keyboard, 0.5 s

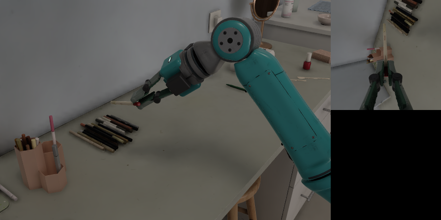R -50 339 640, -75 62 22, 64 77 -2, 7. Camera 533, 0 50 87, 100 0 0

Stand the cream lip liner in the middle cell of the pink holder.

> a39 r28 s16 k18 e8 j5 x6
